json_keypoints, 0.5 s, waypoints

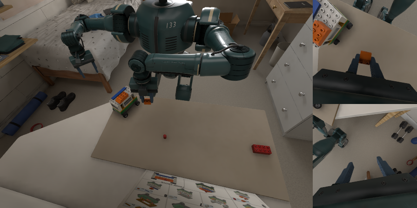R 259 -390 131, 0 0 -100, 77 -63 0, 69. L 376 19 150, -1 1 -100, -23 97 1, 31. Base. Camera 744 225 653, -56 -25 -79, -32 95 -7
{"right": {"points": [258.9, -390.4, 250.8, 224.8, -362.2, 130.7, 293.5, -418.6, 130.9]}, "left": {"points": [376.4, 17.8, 269.8, 369.7, 43.4, 150.1, 381.5, -5.7, 149.6]}, "base": [0.0, 0.0, 0.000]}

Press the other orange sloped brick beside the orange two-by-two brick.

{"right": {"points": [259.1, -390.5, 250.9, 225.0, -362.3, 130.8, 293.8, -418.6, 131.0]}, "left": {"points": [342.6, -72.5, 285.1, 344.8, -62.0, 165.1, 340.8, -81.7, 165.0]}, "base": [-0.2, 0.1, 0.000]}
